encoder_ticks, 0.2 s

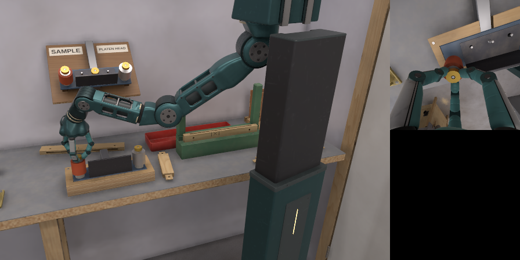R joints -60 47 61 -20 -72 -149, 408 497 130, 0 0 -100, -87 -49 0, 22, tips 0 -23 152, 15 9 150, -14 8 150. Torso joints 751. Base. Camera -706 771 745, 74 -52 -42, -56 -83 2
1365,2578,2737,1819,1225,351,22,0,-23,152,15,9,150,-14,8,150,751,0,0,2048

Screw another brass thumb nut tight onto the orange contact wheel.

1363,2591,2712,1786,1216,408,7,0,5,136,-12,-7,130,12,-7,130,751,0,0,2048
